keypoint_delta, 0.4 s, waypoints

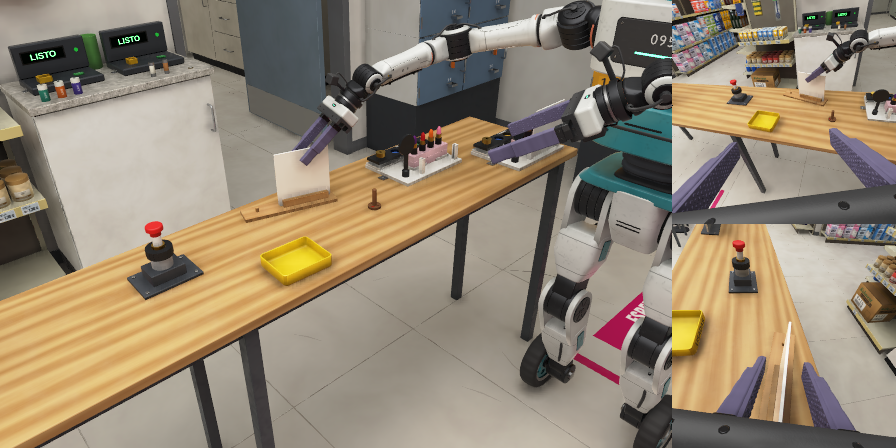R -112 587 1349, -68 67 -29, -39 -1 92, 52. L 295 401 952, -76 50 41, 48 0 88, 128. Base. Camera 1531, -2 51 86, 100 4 0

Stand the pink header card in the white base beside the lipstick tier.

R498505499483500537515501464 L500500500 B500500500
